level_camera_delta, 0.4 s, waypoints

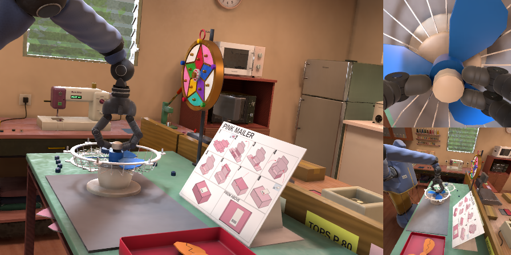R -221 325 1386, 0 100 0, 97 0 25, 34, tips 0 -30 159, 15 26 160, -15 27 161. Base. Camera 1333, 2 16 99, 99 -10 0

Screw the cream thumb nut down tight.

R500501499500470500501t500500500i500502500m500501500 B500500500
